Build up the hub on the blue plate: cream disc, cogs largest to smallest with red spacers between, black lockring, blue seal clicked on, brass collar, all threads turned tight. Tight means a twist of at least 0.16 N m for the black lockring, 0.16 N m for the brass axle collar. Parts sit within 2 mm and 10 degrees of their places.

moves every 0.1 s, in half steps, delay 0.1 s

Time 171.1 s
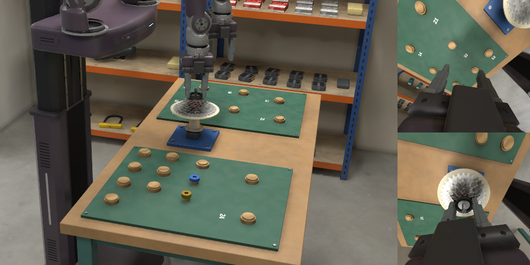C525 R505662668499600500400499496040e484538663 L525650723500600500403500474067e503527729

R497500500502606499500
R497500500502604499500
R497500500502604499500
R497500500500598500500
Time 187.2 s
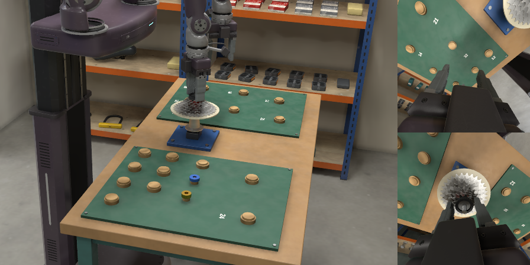C525 R505663668500600500451499587050e484538663 L525650723500600500403500474067e502527729

R497498500500390500500
R497498500500388500500
R499498498500388500500
R499500498500388500500
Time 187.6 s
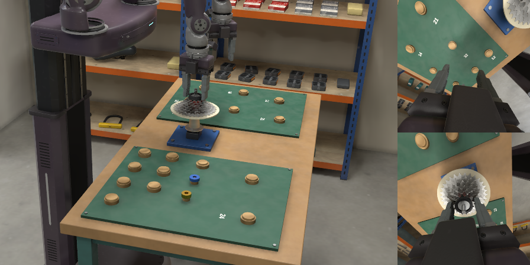C525 R505663668500600500402500519050e484538663 L525650723500600500403500474067e502527729

R497500500500388500500
R497498500500390500500
R497498500500390500500
R497498500499388498500
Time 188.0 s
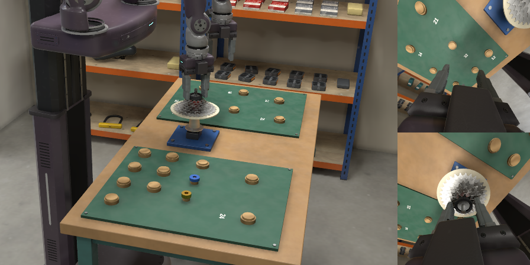C525 R505663668500600500414500449050e484538663 L525650723500600500403500474067e502527729

R497498500499388498500
R499498498498388501500
R499498498498388501500
R497500500500390500500
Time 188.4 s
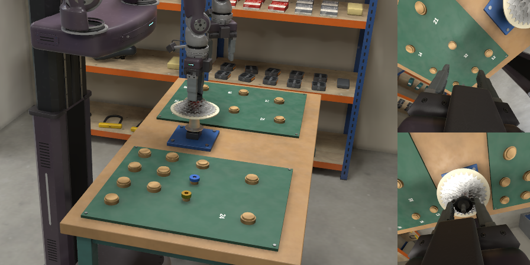C525 R505663667500600500489500401050e484538663 L525650723500600500403500474067e502527729

R497500500500390500500
R497498500500388500500
R497498500499388498500
R497498500499388498500
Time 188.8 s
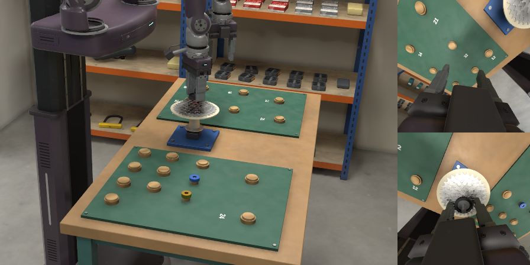C525 R505663668500600500565500424050e484538663 L525650723500600500403500474067e502527729

R499498498500388500500
R500498500500390500500
R497500500499390498500
R497500500499388498500
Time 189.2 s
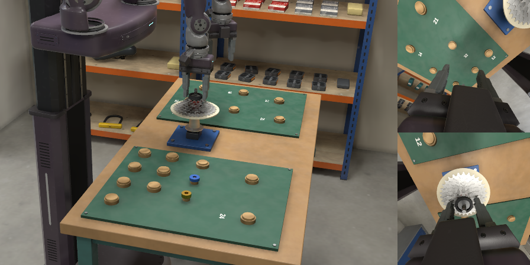C525 R505663668500600500600500496050e484538663 L525650723500600500403500474067e502527729

R497498500500388500500
R497498500498388501500
R499498498499388498500
R499500498500390500500
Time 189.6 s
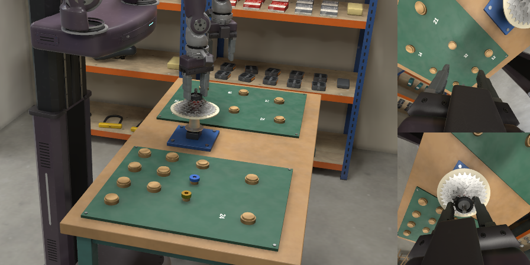C525 R505663668500600500577500563050e484538663 L525650723500600500403500474067e502527729

R497498500500388500500
R497498500500412500500
R497498500500456500500
hold
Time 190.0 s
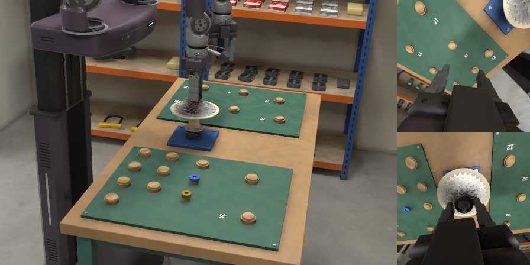C525 R505663668500600500509500600050e484538663 L525650723500600500403500474067e502527729

hold
R497500500500502500484
hold
hold
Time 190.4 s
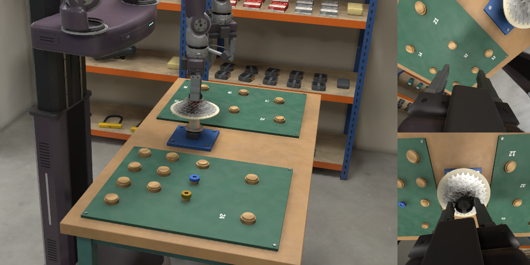C525 R505663668500600500508500600040e484538663 L525650723500600500403500474067e502527729

hold
R497498500500524500491
R497498500502568499500
R497498500502600499500
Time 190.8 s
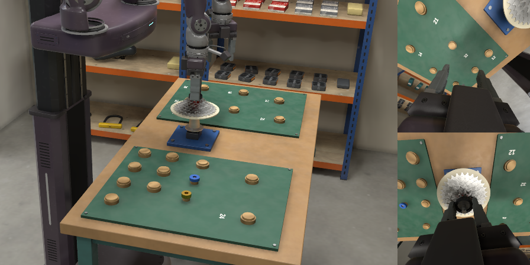C525 R505663668500600500515500599040e484538663 L525650723500600500403500474067e502527729

R497498500500610500500
R497498500500612500500
R497498500502612499500
R497498500502612499500
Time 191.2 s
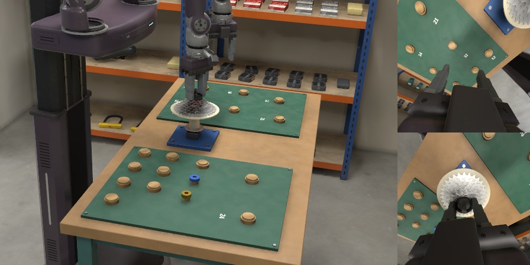C525 R505663668500600500579500561040e484538663 L525650723500600500403500474067e502527729

R497498500500612500500
R497498500502612499500
R496498498502612499500
R496498498500612500500
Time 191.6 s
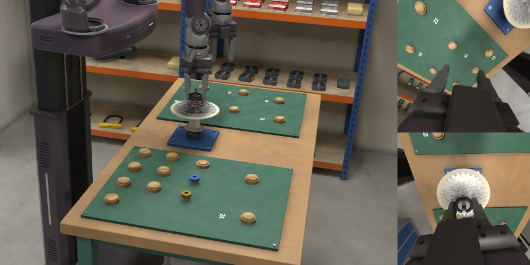C525 R505663668500600500599500483040e484538663 L525650723500600500403500474067e502527729

R496498498500612500500
R496498498500612500500
R496498498500612500500
R496498498502612499500
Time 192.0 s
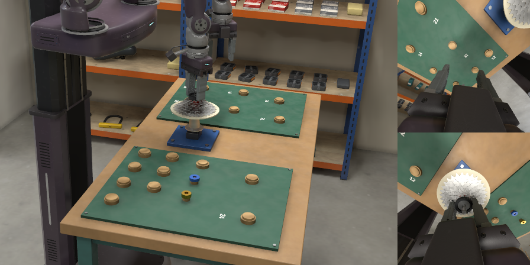C525 R505663668500600500546500411040e484538663 L525650723500600500403500474067e502527729

R496498498502612499500
R496498498500612500500
R496498498501610502500
R496498498502612499500
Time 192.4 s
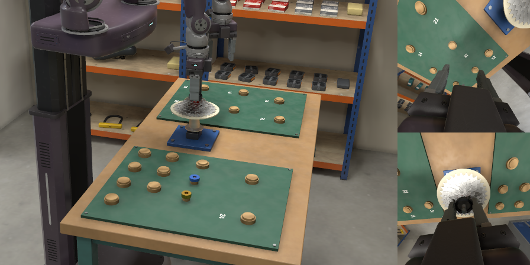C525 R505663668500600499466499406040e484538663 L525650723500600500403500474067e502527729

R496498498502612499500
R497498500502610499500
R497498500502612499500
R497498500502612499500
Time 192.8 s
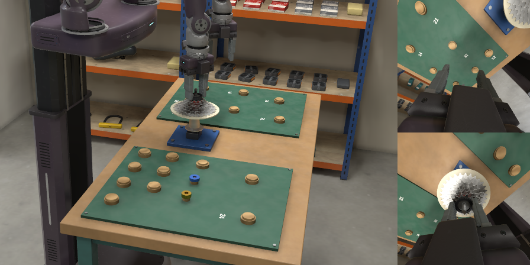C525 R505663668500600499413499451040e484538663 L525650723500600500403500474067e502527729

R497498500502612499500
R497498500502610499500
R497498500502610499500
R497498500502612499500
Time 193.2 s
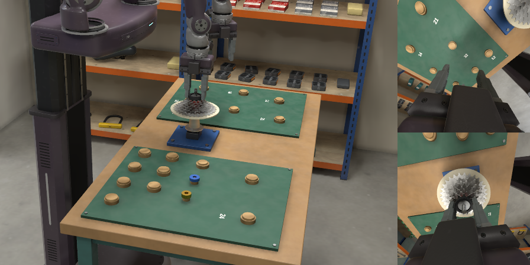C525 R505663668499600500405499531040e483539663 L525650723500600500403500474067e502527729

R497498500502612499500
R497498500500586500500
R497498500500544500500
hold
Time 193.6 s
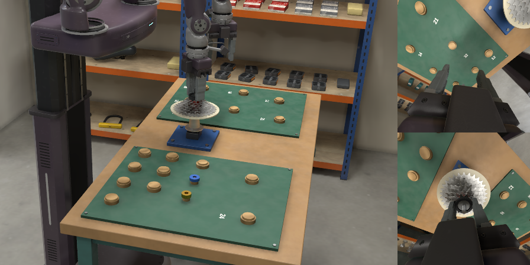C525 R505663668500600500452500588040e484538663 L525650723500600500403500474067e502527729

hold
R497498500500500500510
hold
hold
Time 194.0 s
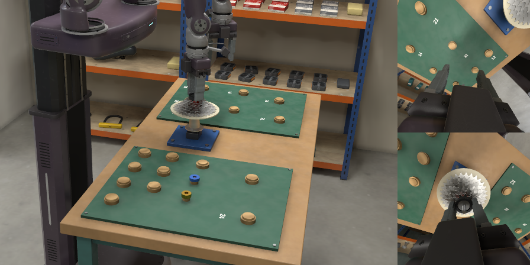C525 R505663668500600500458500591044e484538663 L525650723500600500403500474067e502527729

hold
R499500498500492500500
R499500498500454500500
R497498500500412500500
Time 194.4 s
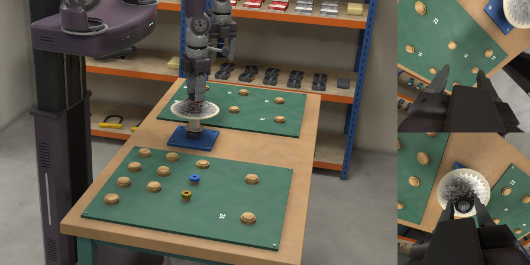C525 R505663668500600500455500590050e484539663 L525650723500600500403500474067e502527729

R497498500500392500500
R497498500500388500500
R497498500499388498500
R497498500499388498500
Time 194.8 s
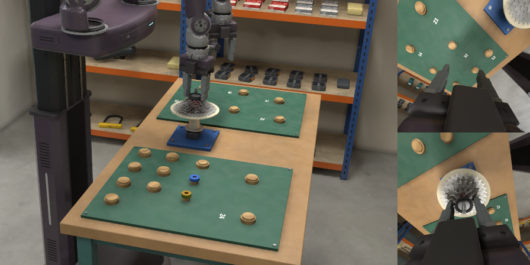C525 R505663668499600500408499538050e484539663 L525650723500600500403500474067e502527729

R499498498500388500500
R499498498500390500500
R499500498500388500500
R497500500500388500500
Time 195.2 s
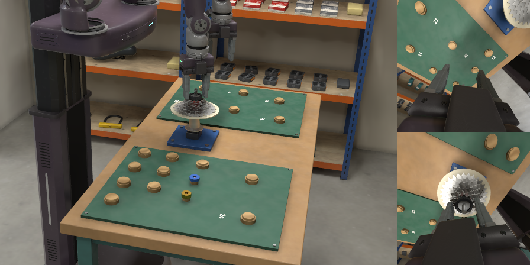C525 R505663668500600500409500458050e484538663 L525650723500600500403500474067e502527729

R497498500500388500500
R497498500498388501500
R497498500497388500500
R497498500500390500500
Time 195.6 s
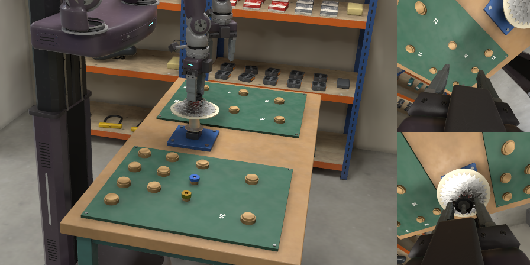C525 R505663668500600500469500405050e484539663 L525650723500600500403500474067e502527729

R497498500500388500500
R499500498500388500500
R499500498500388500500
R497498500499388498500
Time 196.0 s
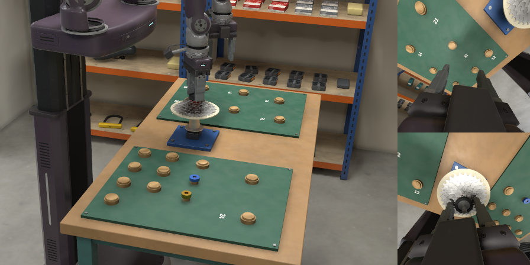C525 R505663668500600500549500413050e484539663 L525650723500600500403500474067e502527729

R497498500499390498500
R497498500500388500500
R497498500500388500500
R497498500499388498500
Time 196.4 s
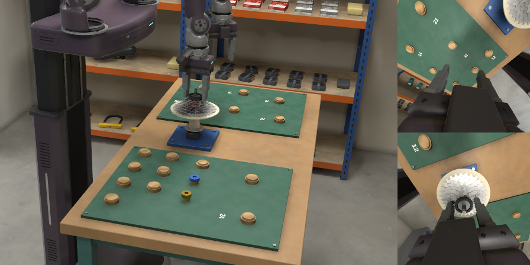C525 R505663668500600500599500487050e484538663 L525650723500600500403500474067e502527729

R499500498499388498500
R499500498500388500500
R497498500500388500500
R497498500499388498500
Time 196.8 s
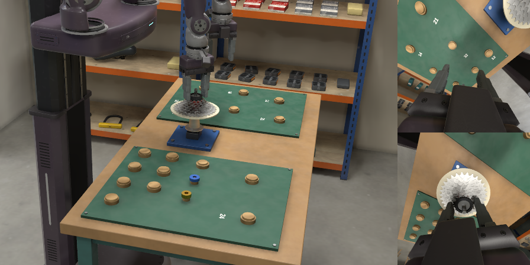C525 R505663668500600500583500555050e484539663 L525650723500600500403500474067e502527729

R497498500499390498500
R497498500500396500500
R497498500500434500500
hold
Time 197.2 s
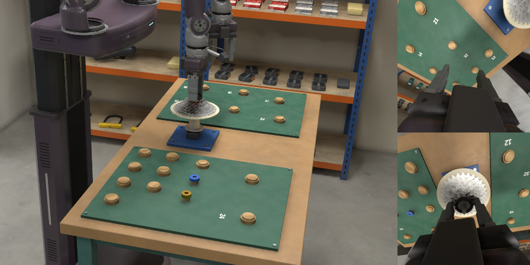C525 R505663668500600500518500598050e484538663 L525650723500600500403500474067e502527729

hold
R499498498500500500484
hold
hold
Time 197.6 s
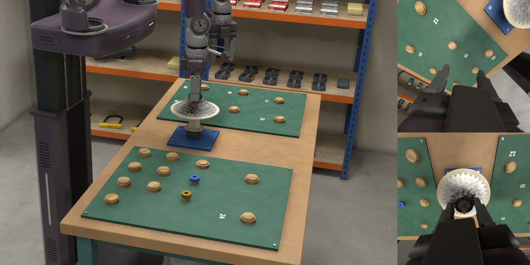C525 R505663668500600500507500600040e484538663 L525650723500600500403500474067e502527729

hold
R497500500500508500491
R497500500500542500500
R497500500500580500500
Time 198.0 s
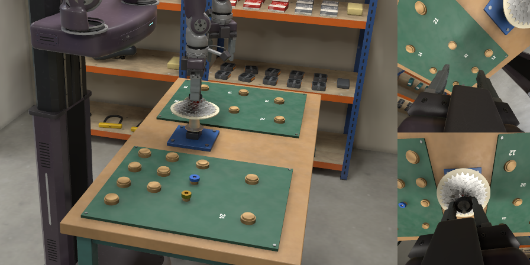C525 R505663668500600500519500598040e484538663 L525650723500600500403500474067e502527729

R497500500500598500500
R497500500500602500500
R497500500502602499500
R499500498502602499500
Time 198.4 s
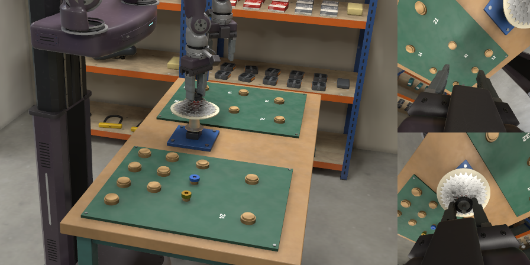C525 R505663668500600500574500567040e484538663 L525650723500600500403500474067e502527729

R499500498500602500500
R499500498502602499500
R497500500502602499500
R496500498500602500500
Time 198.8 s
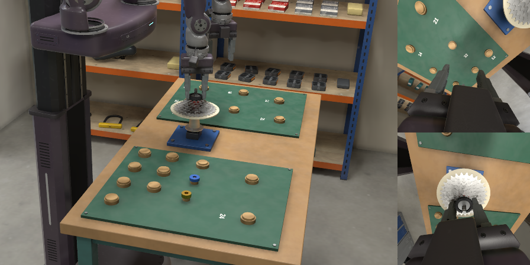C525 R505663668500600500600500498040e484539663 L525650723500600500403500474067e502527729

R496500498500602500500
R496500498500602500500
R496500498502602499500
R496500498502602499500
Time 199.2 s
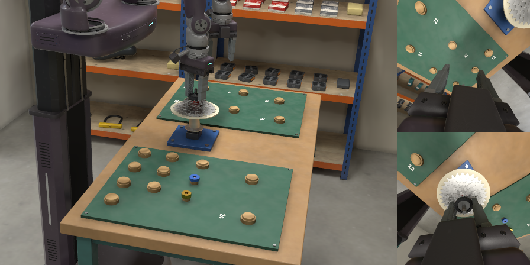C525 R505663668500600500572500430040e483539663 L525650723500600500403500474067e502527729

R496500498500602500500
R496500498500602500500
R496500498500602500500
R496500498500602500500
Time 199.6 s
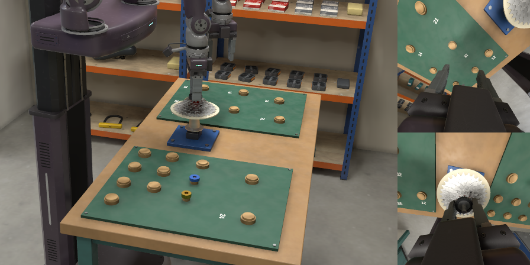C525 R505663668500600499505499400040e483539663 L525650723500600500403500474067e502527729

R496500498502602499500
R496500498502600499500
R496500498503582500500
R497500500503564500500
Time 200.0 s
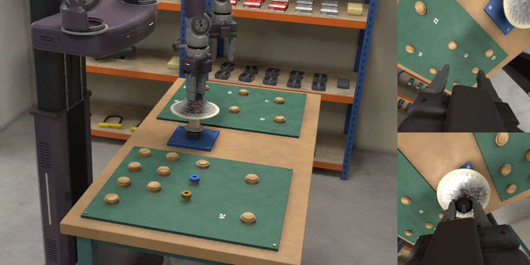C525 R505663668500600499437499423040e483539663 L525650723500600500403500474067e502527729

R497500500500556500500
R497500500500554500500
R497500500502554499500
R496500498500552500500
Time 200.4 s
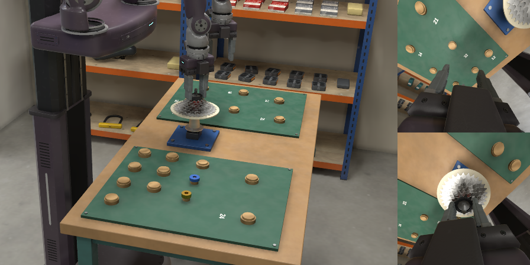C525 R505663668499600500411499454040e483539663 L525650723500600500403500474067e502527729

R496500498500540500500
R497498500500484500500
hold
hold
